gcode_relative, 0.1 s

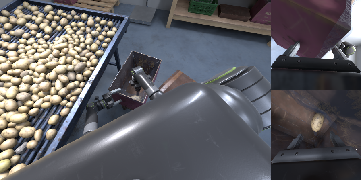R 457 -225 527, -7 8 -99, -97 24 8, 88. L 447 -83 576, 13 -96 -26, 34 -20 92, 102. Camera 110 -31 1303, 40 -22 -89, -48 -88 0

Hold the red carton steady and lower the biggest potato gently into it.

T1 G91 G1 X-0.8 Y1.1 Z19.7 A0.5 B-1.7 C3.0 S87.7
T2 G91 G1 X-4.1 Y7.6 Z2.8 A-1.4 B-1.1 C1.2 S101.5
